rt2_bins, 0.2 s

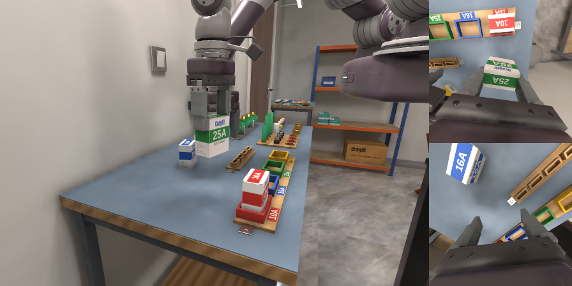R 444 108 967, -1 0 -100, -57 -82 1, 84. L 401 255 1036, 0 1 -100, 25 97 1, 65. Base. Camera 209 671 1121, 39 -88 -28, -91 -41 0

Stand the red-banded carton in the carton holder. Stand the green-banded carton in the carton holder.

0 157 96 129 127 129 97 27 110 89 116 128 129 138 82 128 128 128
